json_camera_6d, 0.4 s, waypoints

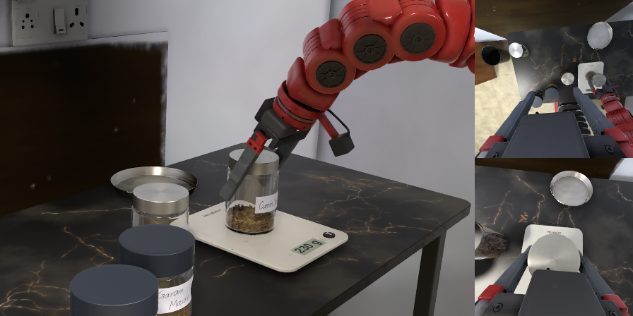R 15 39 1061, -44 71 55, 62 -20 76, 80. L -172 -233 818, -5 95 30, 61 -21 76, 80. Camera 1180, 6 -95 -30
{"right": {"position": [0.015, 0.039, 1.061], "rotation": [-0.653, -0.670, 0.352, 0.617, -0.202, 0.761], "gripper": 0.080}, "left": {"position": [-0.172, -0.233, 0.818], "rotation": [-0.788, -0.225, 0.574, 0.614, -0.205, 0.762], "gripper": 0.080}}

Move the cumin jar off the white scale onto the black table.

{"right": {"position": [0.015, 0.038, 1.061], "rotation": [-0.654, -0.670, 0.352, 0.617, -0.202, 0.761], "gripper": 0.056}, "left": {"position": [-0.172, -0.233, 0.818], "rotation": [-0.787, -0.226, 0.574, 0.614, -0.205, 0.762], "gripper": 0.080}}
